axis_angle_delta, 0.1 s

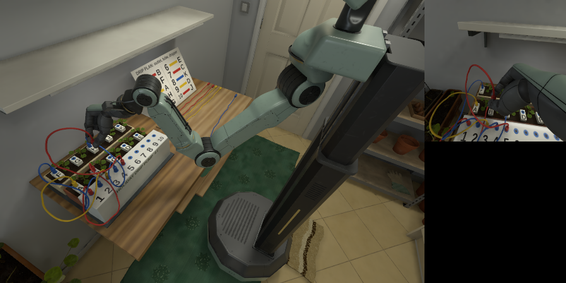R 594 425 1110, 12 51 -85, 98 -17 4, 0, tips 20 42 148, 22 69 150, 8 54 76, -14 51 68. Base. Camera 80 674 1613, 27 -64 -72, -88 -47 9

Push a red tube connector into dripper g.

position: 3.4 0.0 -2.2; rotation: -0.26 0.91 -0.32 1.6; gripper: 0.0; thumb: 0.1 1.3 -0.4; index: 0.2 -1.2 -0.4; middle: 0.0 0.0 0.0; ring: 0.0 0.0 0.0
base: 0.0 0.0 0.0
